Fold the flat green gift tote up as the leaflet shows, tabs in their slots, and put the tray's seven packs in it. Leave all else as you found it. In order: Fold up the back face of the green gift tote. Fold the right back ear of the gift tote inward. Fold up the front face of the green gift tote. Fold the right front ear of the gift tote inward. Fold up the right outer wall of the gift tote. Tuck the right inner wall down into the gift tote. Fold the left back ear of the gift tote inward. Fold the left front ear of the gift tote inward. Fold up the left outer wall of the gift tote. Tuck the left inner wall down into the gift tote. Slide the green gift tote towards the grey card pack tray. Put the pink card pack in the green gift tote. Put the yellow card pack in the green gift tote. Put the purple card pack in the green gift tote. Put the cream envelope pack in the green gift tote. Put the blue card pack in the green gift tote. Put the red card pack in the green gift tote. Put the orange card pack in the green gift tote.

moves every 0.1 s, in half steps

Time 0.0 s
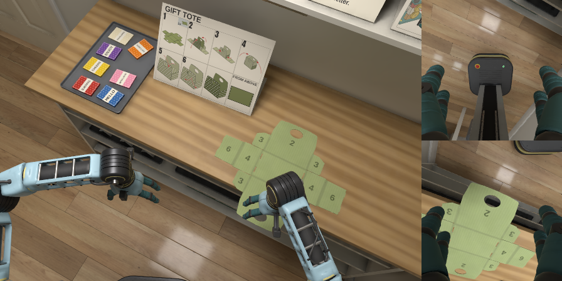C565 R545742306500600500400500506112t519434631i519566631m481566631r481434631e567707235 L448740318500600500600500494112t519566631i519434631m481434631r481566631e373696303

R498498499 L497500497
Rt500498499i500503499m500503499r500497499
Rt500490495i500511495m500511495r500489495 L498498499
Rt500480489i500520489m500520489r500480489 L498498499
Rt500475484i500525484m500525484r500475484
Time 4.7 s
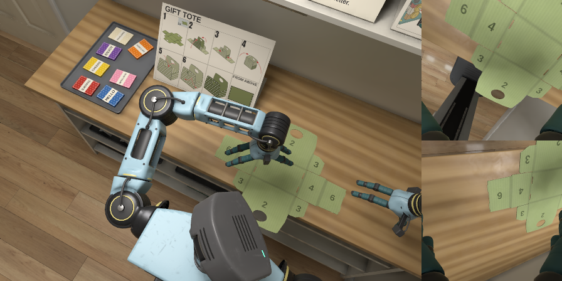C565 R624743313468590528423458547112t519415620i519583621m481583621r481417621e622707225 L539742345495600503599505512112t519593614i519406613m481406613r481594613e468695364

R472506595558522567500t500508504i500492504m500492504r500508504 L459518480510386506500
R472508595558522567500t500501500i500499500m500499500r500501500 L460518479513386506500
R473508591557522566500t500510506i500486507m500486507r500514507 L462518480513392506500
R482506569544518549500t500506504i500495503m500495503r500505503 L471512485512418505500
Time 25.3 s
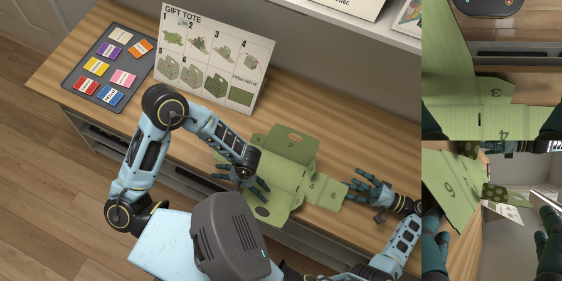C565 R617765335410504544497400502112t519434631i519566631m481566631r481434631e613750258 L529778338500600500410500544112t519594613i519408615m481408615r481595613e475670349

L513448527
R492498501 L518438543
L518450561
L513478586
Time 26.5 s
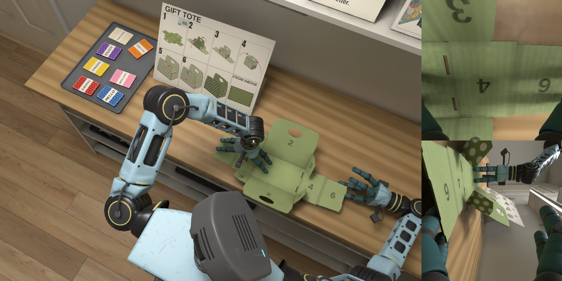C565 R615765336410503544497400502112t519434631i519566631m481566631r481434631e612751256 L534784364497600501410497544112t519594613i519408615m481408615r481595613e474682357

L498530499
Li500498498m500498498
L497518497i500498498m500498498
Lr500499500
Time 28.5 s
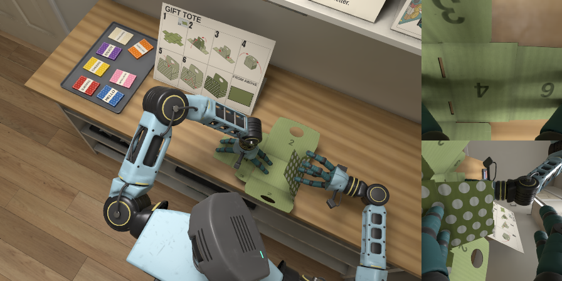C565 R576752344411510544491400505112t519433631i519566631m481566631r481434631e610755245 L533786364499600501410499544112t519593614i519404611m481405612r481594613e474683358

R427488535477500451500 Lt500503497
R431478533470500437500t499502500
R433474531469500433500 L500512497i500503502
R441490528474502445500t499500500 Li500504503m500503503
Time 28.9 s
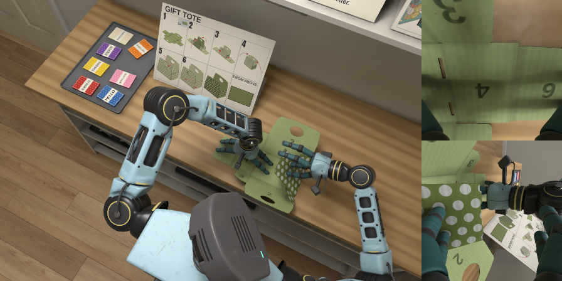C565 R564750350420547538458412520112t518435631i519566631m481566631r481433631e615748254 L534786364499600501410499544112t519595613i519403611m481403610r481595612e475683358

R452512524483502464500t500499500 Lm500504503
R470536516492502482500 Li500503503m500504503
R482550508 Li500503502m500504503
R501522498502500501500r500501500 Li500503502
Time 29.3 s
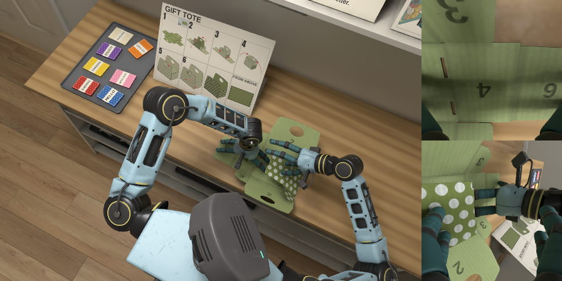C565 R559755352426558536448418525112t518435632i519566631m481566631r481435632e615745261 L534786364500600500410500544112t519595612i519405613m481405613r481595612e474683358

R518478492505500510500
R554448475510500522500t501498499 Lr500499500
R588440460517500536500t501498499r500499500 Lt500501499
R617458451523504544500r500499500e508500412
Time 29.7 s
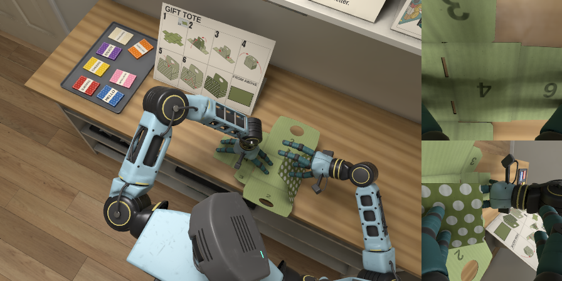C565 R568748348420545539460411520112t519434631i519566631m481566631r481435631e616745255 L534786364500600500410500544112t519595612i519406613m481406613r481594613e474683358

R633480451526508546500e500506412 Lt500500499
R642502457526512546500 Lr500501499
R642514459526514544500 Lt500500499i500501501
R607514472519512533500 Lm500501501
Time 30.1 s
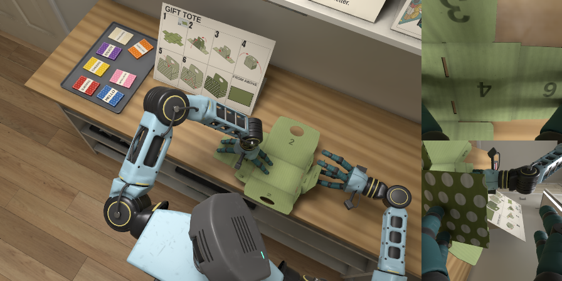C565 R592747340415516549486401508112t519434631i519566631m481566631r481434631e615747242 L534785364499600500410499544112t519593614i519406613m481406613r481594613e474683358

R560508483 Lt500503497i500501501
hold
hold
Lt500503496r500502498
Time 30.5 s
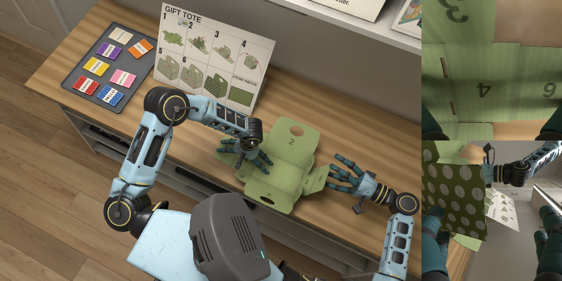C565 R597748339415510551491401505112t519434631i519566631m481566631r481434631e614749241 L534786364499600501410499544112t519593614i519405612m481405612r481594613e475683358

Lt500504496i500503502
R508506518500504503500
R529520558502516504500
R549532596505528507500 Li500502502m500503502
R558540619506536508500e483522583 Lm500503502
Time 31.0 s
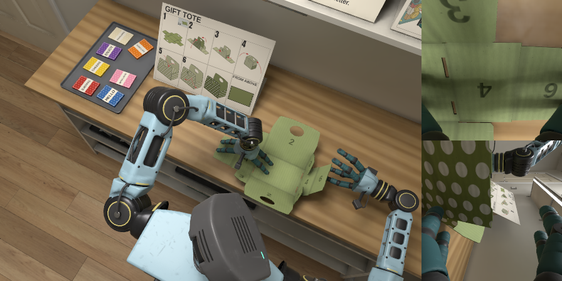C565 R601750347418508557494400504112t519434631i519566631m481566631r481434631e613751247 L534786364500600500410500544112t519595612i519406613m481406613r481595612e474683358

R543544620506534508500
R504544605
R462538586502510501500
R427522569500500500500 Lr500500499
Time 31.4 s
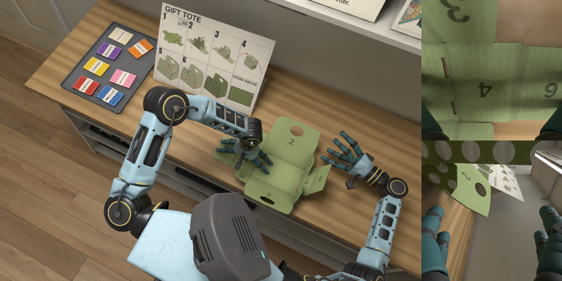C565 R604757365426503568498400502112t519434631i519566631m481566631r481434631e609754260 L534786364500600500410500544112t519595612i519405612m481406613r481595612e474683358

R416502544498490499500 Lr500499500
R428478506498478499500 Lm500501501
R449462474500466497500 Lr500501499
R464454453501458498500 Lt500502498
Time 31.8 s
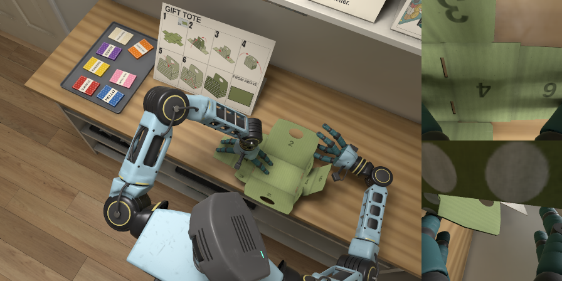C565 R592756368420503560497400502112t519433631i519566631m481566631r481434631e607755265 L534786364500600501410499544112t519595612i519405612m481405612r481593613e474683358

R485458447500460500500t499501500e519472514 Li500504503
R530472447500472500500e522468508
R569488446499486502500t499500500i500501500m500501500r500499500 Lt500500499r500501499
R585498442495496503500t500499500 Lt500499500m500503503
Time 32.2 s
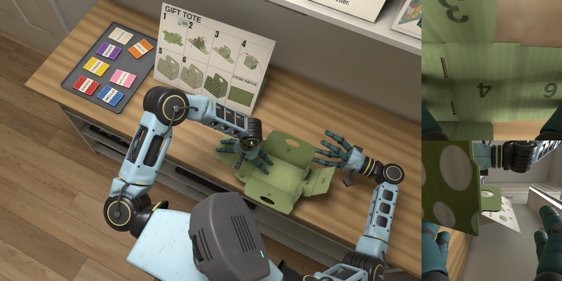C565 R595750359411504545497400502112t518434631i519566631m481566631r481434631e610751266 L534786364500600500410500544112t519596612i519406613m481405612r481595612e474683358

R574502437482504508500t500493496i500506496m500506496r500494496
R548504427459510520500i500506497m500506497
R523506419440516530500t500492495i500508495m500508495r500491495e524492396
R505508412427518535500t500493496i500508495m500508495r500492495e523482377 Lt500503497m500504503
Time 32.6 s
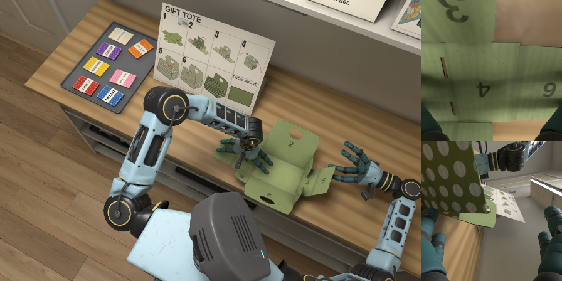C565 R605751347413504548507402521112t518427627i519572628m481572628r481428628e614749255 L534786364499600500410499544112t519593614i519406613m481405612r481595612e474683358

R494514413423518536500t500491494i500510493m500510493r500490493e517474374
R486522419422518538500t500491495i500509494m500509494r500491494e502482388
R480532432423520539500t500492495i500508495m500508495r500492495e491490404 Lt500503497
R474544445425520543500t500493496i500507496m500507496r500493496e482502420
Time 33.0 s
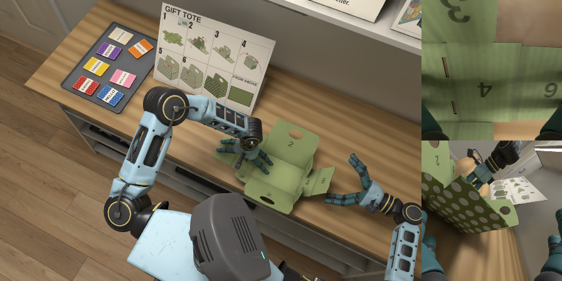C565 R604755334417510556531425559112t518417621i519582621m481582621r481418621e615746235 L534786364500600500410500544112t519595612i519406613m481406613r481595612e474683358

R470556458428522546500t500492494i500509494m500509494r500491494e476508434 Lr500499501
R465568470429522547500t500494496e472516447
R463576476429524544500t500493495i500508494m500508494r500492494e477508456 Lt500501499i500501501
R460580481429524544500t500494496e486496461
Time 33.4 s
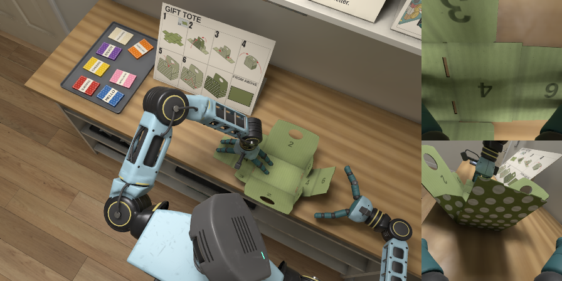C565 R599765327423513562555467576112t518409616i519590616m481590616r481409616e611747224 L534786364501600500410501544112t519596611i519406613m481407614r481596612e474683358

R464570484438520541500r500496497e494488471 Lm500501501
R477546490459512525500 Lt500499500r500498502
R488522495481506513500 Lt500499501
Ri500501499m500501499
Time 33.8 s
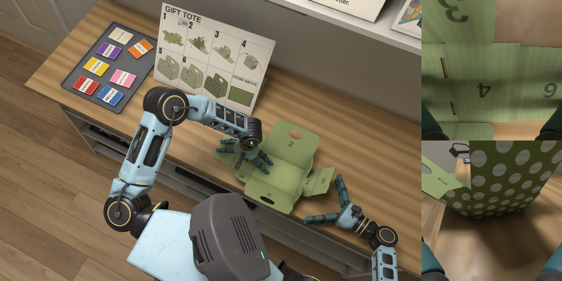C565 R594775325426517565566500575112t518405613i519594613m481593614r481405613e610746220 L534786364500600500410500544112t519594613i519405612m481405612r481595612e474683358

hold
Lt500499500r500498501
R497498500 Lr500497502
R474504512
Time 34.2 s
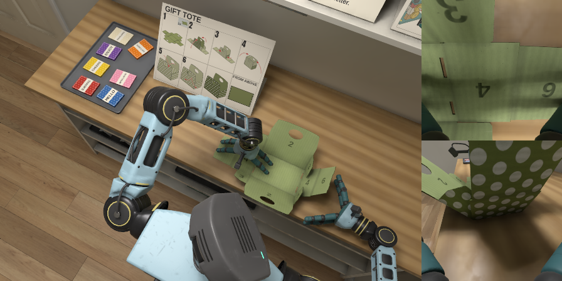C565 R594775325426517565566500575112t518405613i519594613m481593614r481405613e610746220 L534786364499600501410499544112t519593614i519404612m481404612r481593614e474683358

R444510528 Lt500501499
R423514542 Li500504503m500504503
R420514549 Lt500503498i500504504r500501500
R448510556498498499500 Lt500502498i500504504r500501499
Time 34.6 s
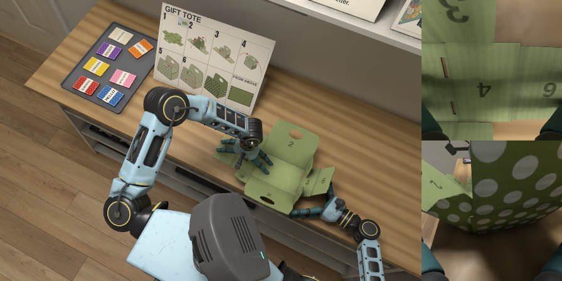C565 R582777332426517565566500576112t518405613i519594613m481593614r481405613e608750223 L534786364500600501410499544112t519595612i519405612m481406613r481595613e475683358

R482506564498496499500 Lm500503503
R503502564498488499500 Li500504503
R501500557501476498500
R489498546501466498500 Lm500504503
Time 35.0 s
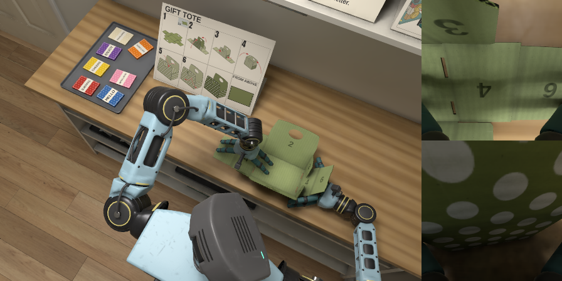C565 R581778342420517557558500581112t518405612i519594613m481593614r481405613e608756235 L534786364500600500410500544112t519595613i519406613m481405612r481595612e474683358

R477496536501460498500t501501500 Li500504503
R463492524498470499500 Lm500504503r500498500
R454490510t501502501 Lr500498500
R459490501 Lr500497501
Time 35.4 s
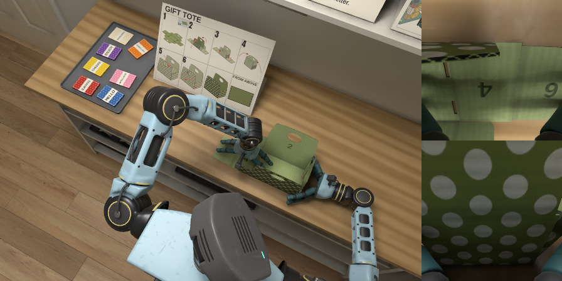C565 R576777345412517544544500590112t519409616i519594613m481593614r481405613e608758248 L534786364500600500410500544112t519595612i519406613m481407614r481596612e474683358

Rt500497497
R487496499t500495496i500501499 Li500502502r500496501
Rt500499499m500496503r500504503 Lm500502502
R496500502t500506505i500495505m500494505r500506505 Lt500500499i500502502m500501501
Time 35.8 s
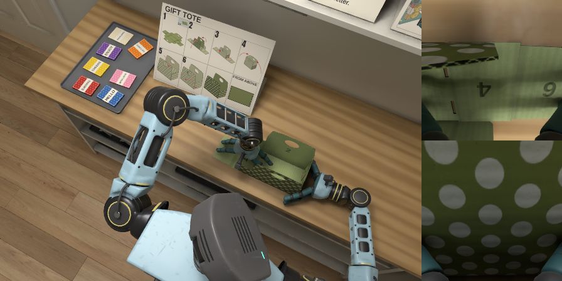C565 R574776345412517544544500590112t519407614i519594613m481592615r481407614e608758247 L534785364499600501410499544112t519594613i519405612m481405613r481591615e474683358

R497500500t500509507m500494505 Lr500501497
Ri500494505r500504503 Lt500502498r500502496
R497500500i500495504m500497502r500503502 Lr500504495
Rt500501501i500495504m500498502r500502502 Lt500504496i500505504m500504503r500505494
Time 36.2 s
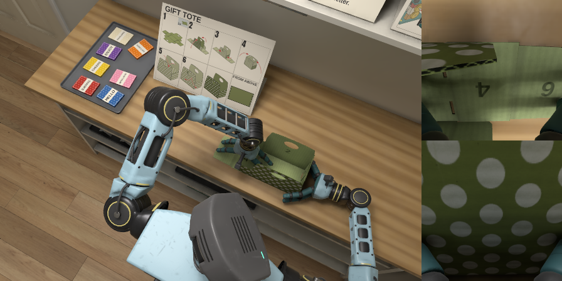C565 R574776345412517544544500590112t519414619i519590617m481587619r481412618e608758246 L534785364498600502410498544112t519593614i519404611m481404612r481590616e475683357

R499500502t500502501i500495503m500497502r500503502 Lt500504497r500506494
Lt500504496i500505504m500504503r500506493
R499500502t500503502i500497502 Lt500503497m500503503r500507493
Rt500504503i500497502m500497502r500503502 Lt500499501i500504503
R500500500t500504503m500497502 Lr500507493
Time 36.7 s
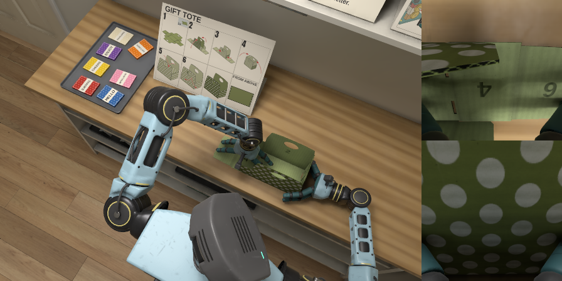C565 R574776345412517544544500590112t519416620i519586619m481584621r481415620e608758246 L534785364500600501410499544112t519595612i519406613m481405613r481593614e474683358

R500500500 Lr500506493
R502500501 Lt500499501m500503502r500506493
R502500501t500502501r500501501e506494502 Lr500506493
Li500503502r500506493
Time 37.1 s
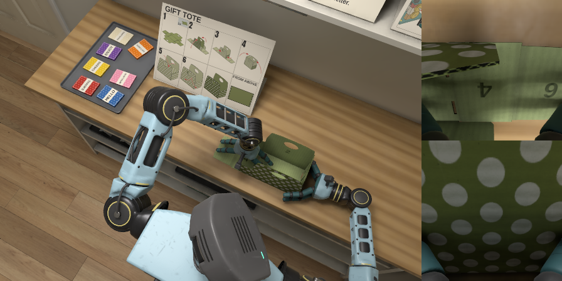C565 R574776345412517544544500590112t519418622i519585620m481582622r481417622e608757246 L534786364500600500410500544112t519596612i519406613m481406613r481598610e474683358

R500500500t500502501i500496503m500499501r500501501 Lr500499500
Rm500498501 Lt500498502r500499501
R500500500500498500500r500501500 Li500502502m500501501r500498501
Rt500502501i500498501r500501500 Lt500497502r500497502
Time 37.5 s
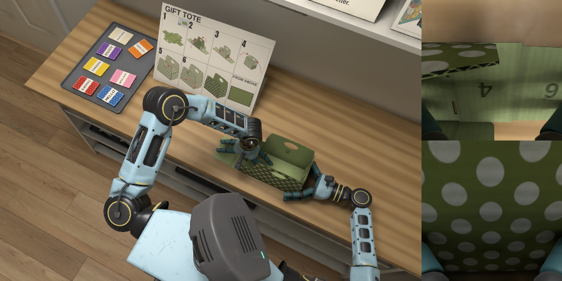C565 R575776344412517544544500590112t519419622i519582622m481580623r481418622e608757246 L534786364501600500410501544112t519596611i519407614m481407614r481597611e474683358

Rt500506503i500495502m500495502r500506502 Li500501501r500497502
Rt500508504i500493503m500493503r500508503 Lt500497502
R500500500
Rt500508504i500493503m500493503r500507503 Lt500501500
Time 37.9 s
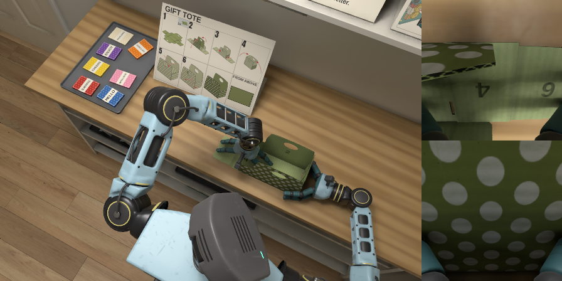C565 R575776344411517543544500590112t519425625i519577624m481575626r481425625e608757246 L534786364499600501410498544112t519592615i519404612m481404612r481593614e475683358

Ri500494503m500494503r500506503 Lt500501499i500504504
Rt500506503i500494503m500493503r500506503 Lt500501499m500504503r500502498
Rt500506503i500494503m500493503r500506503 Li500505504
Rt500506503i500494503m500492503r500506503 Lr500502498
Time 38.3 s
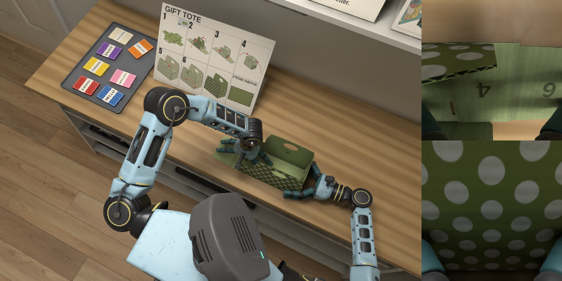C565 R575776344411517543544500590112t519428627i519574626m481570628r481430627e608757246 L534786364499600501410499544112t519594613i519405612m481405612r481594613e475683358

Rt500507503i500493503m500492503r500507503 Li500505504m500504503r500502498
Rt500508503i500492503m500490503r500508502 Lm500503502
Ri500491504m500489504r500509503
Rt500508503i500491504m500488504r500510503
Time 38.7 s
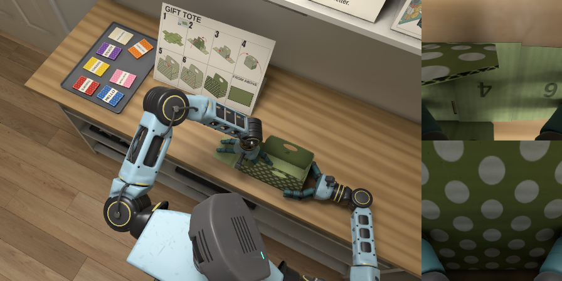C565 R575776344411517543544500590112t519430627i519571626m481568628r481433628e608757246 L534785364500600500410500544112t519594613i519406613m481407614r481595612e474683358

Rt500508503i500490504m500487504r500510503
Rt500509503i500489504m500486504r500512504 Lm500501501
Rt500509504i500488505m500484505r500513505 L494494500t500494504i500507505m500507505r500495504
Rt500510504i500488505m500483505r500515505 L493448502500500503500i500506504m500506504r500494504
Rt500510504i500487505m500482505r500517505 L497398500500500500500t500487509i500514509m500514509r500487509
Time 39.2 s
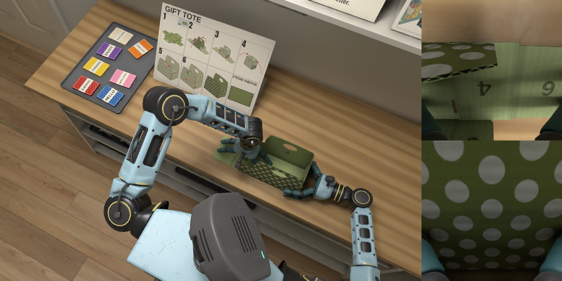C565 R575776344411517543544500590112t519432628i519570627m481566629r481434629e609757246 L534784364499600500410499544112t519589617i519410616m481410616r481591615e473682357

Rt500511504i500486505m500480505r500519505 L505358491t500488507i500513508m500513508r500487508
Rt500512504i500484505m500478505r500520504 L518350479t500488508i500513508m500513508r500487508
Rt500513505i500483506m500476506r500521505 L536358465t500490506i500511507m500511507r500489507
Ri500482506m500475506r500523505 L558376458t500492505i500511507m500511507r500488508
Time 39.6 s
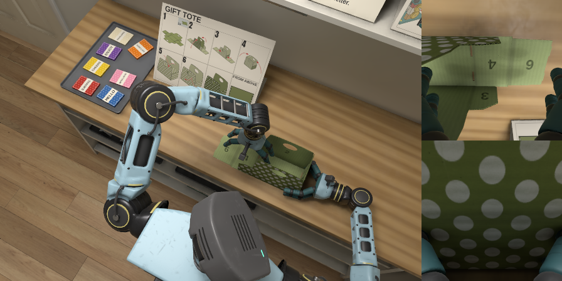C565 R575776345411517543544500590112t519433628i519569627m481566629r481436629e609757246 L536760362500600501410500544112t519575626i519424625m481424625r481577624e468672353

Rt500514505i500482506m500473506r500524505 L584398449i500505503m500505503r500495503
Rt500515505i500480506m500471506r500525505 L605420441t500495503i500505503m500505503r500495503
Rt500516505i500479506m500469506r500527505 L620438435t500496503i500504503m500505503r500494503
Rt500517505i500478506m500467506r500528505 L623458435t500499500i500503501m500502501r500497501
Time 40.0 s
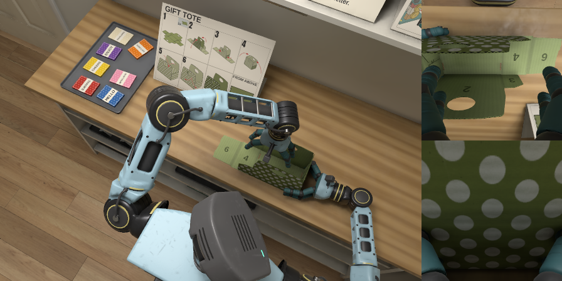C565 R575776344411517543544500590112t519433629i519568627m481565629r481437629e608757246 L553745353499600500410499544112t519569630i519431630m481431629r481570629e479670346

Ri500477506m500465506r500530505 L615484438t500489504i500518506m500517506r500482506
Rt500517505i500476506m500463505r500532505 L592520450t500498501i500502501m500502501r500498501
Rt500518505i500475506m500462505r500534505 L555558468500500497500i500499500
Rt500511503i500485504m500477505r500520504 L520584486
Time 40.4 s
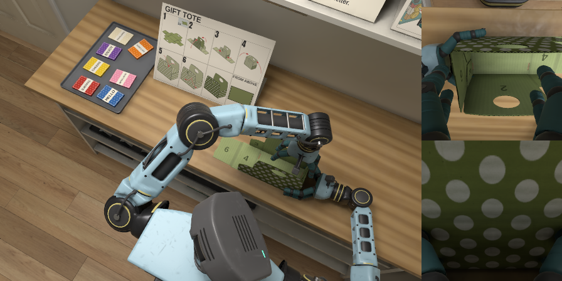C565 R575776344411517543544500590112t519435629i519566628m481565629r481437629e609757246 L570746345499600500410499544111t519565632i519438633m481437632r481563632e495676340

Rt500502501i500498501m500497501r500503501 L494594500
Rt500498500i500503500m500502500r500498500 L476582509m500498499
Rt500496500i500504500m500504500r500496500 L464556514
Rt500494500i500506500m500505500r500493500 L459534517
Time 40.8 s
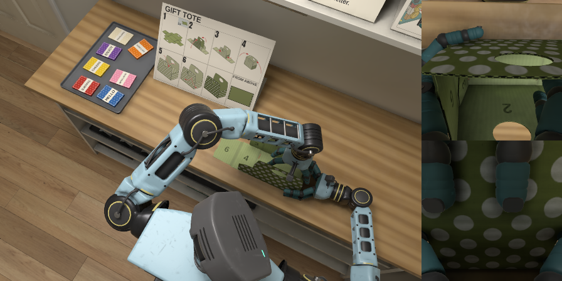C565 R575776344411517543544500590112t519430627i519572626m481570627r481433628e609757246 L568760346500600500410500544112t519566631i519434631m481434631r481566631e495680343

Rt500494499i500504500m500505499r500493498 L468526512
Rt500501501i500498502m500497502r500516505 L481526507m500502501
Rm500498501r500501500
Ri500496502m500498501r500499500
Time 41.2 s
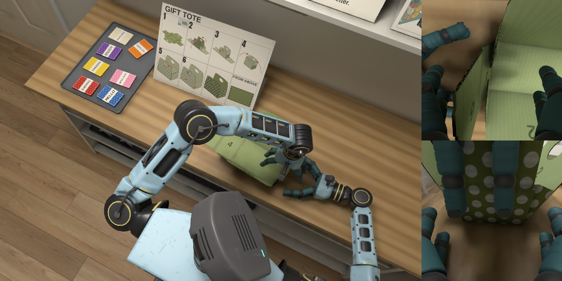C565 R575776345411517543544500590112t519428628i519574627m481571628r481436631e609757246 L564764347500600500410500544112t519566631i519433631m481434631r481566631e493680345

hold
hold
Ri500499501
hold
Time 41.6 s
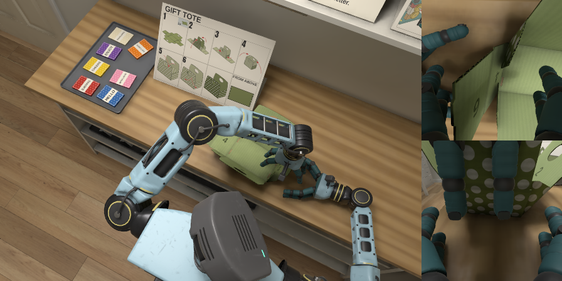C565 R575776345411517543544500590112t519429628i519571628m481571628r481429629e609757246 L564764347500600500410500544112t519566631i519433631m481434631r481566631e493680345

hold
R497498497
hold
L496498499
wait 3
Rt500509503i500490503m500491503r500511503 L476506509
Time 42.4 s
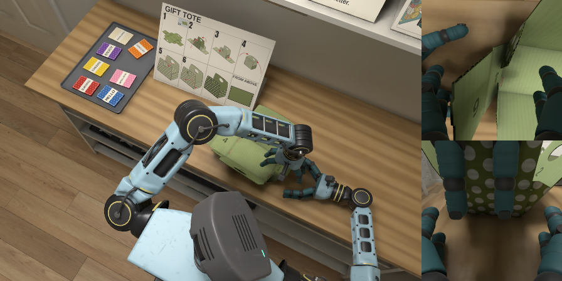C565 R575776344411517543544500590112t519429628i519571628m481571628r481429629e609757246 L564764347500600500410500544112t519566631i519433631m481434631r481566631e493680345

Rt500512503i500487503m500488503r500514503 L459514517
Rr500512502 L463534515
Rt500507501m500493501 L482546505
Rt500505500i500495500m500494500r500504500 L511542494
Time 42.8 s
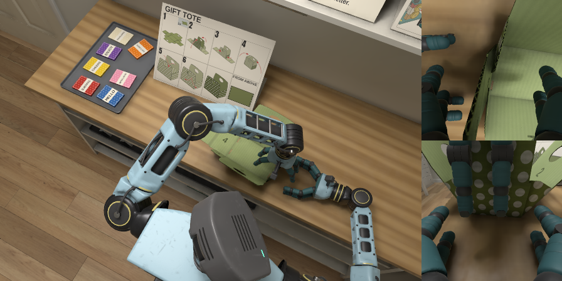C565 R575776344411517543544500590102t519441631i519559631m481560631r481442631e609757246 L559769350500600500410500544112t519566631i519433631m481434631r481566631e490680347

R498498499t500505500i500496500m500495500r500504500 L530524484
Rt500503500i500495501m500494501r500506501 L531506482
Ri500498500m500498500r500502500 L524492484
L518484489
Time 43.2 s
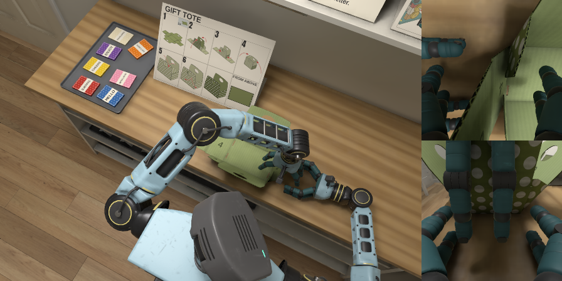C565 R575776344411517543544500590093t519445631i519555632m481555631r481446632e609757246 L564772347499600500410499544112t519566631i519433631m481434631r481566631e494684345

L516482490
L509486492
L504492495
hold
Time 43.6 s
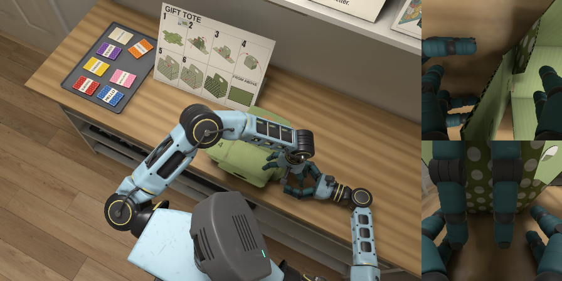C565 R575776344411517543544500590093t519445631i519555631m481555631r481446631e609757246 L566769346500600500410500544112t519566631i519433631m481434631r481566631e496684344

L497500500
L497506500
L497514500
L496518499
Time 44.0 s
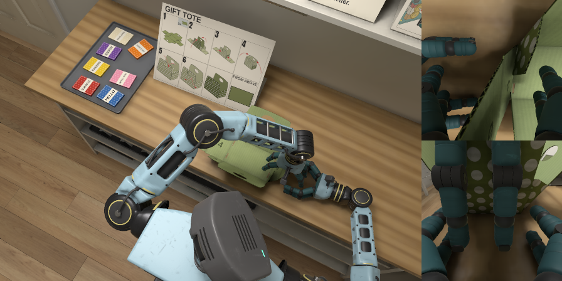C565 R575776344411517543544500590093t519445631i519555631m481555631r481446631e609757246 L566771346500600500410500544112t519566631i519433631m481434631r481566631e496684344

L496518499
L496512499
hold
hold
hold
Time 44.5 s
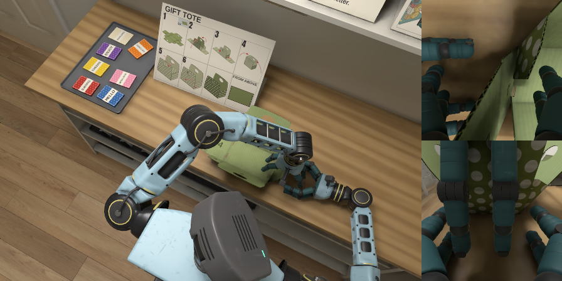C565 R575776344411517543544500590093t519445631i519555631m481555631r481446631e609757246 L566773346500600500410500544112t519566631i519433631m481434631r481566631e496685344

L479496508t500504498i500497498m500496498r500504498
L463488515
L461464517i500497498r500504498
L476442509
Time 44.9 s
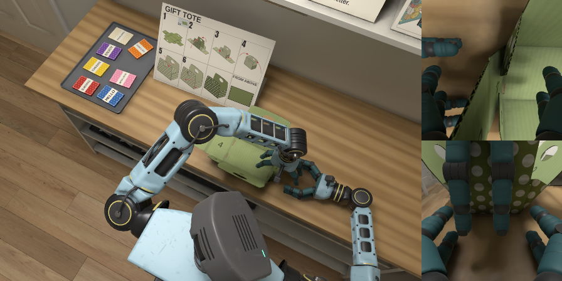C565 R575776344411517543544500590093t519445631i519555631m481555631r481446631e609757246 L561770348500600500410500544112t519570629i519431629m481431629r481569629e492682346

L500438497
L515450492
L515480492
L508506494
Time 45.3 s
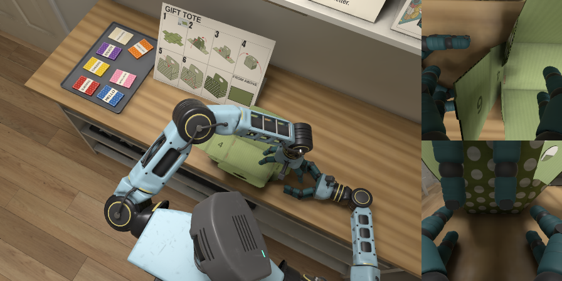C565 R575776344411517543544500590093t519445631i519555631m481555631r481446631e609757246 L563762347500600500410500544112t519570629i519430629m481430629r481570629e492679345

L500526497
L498530499
L498522499
hold
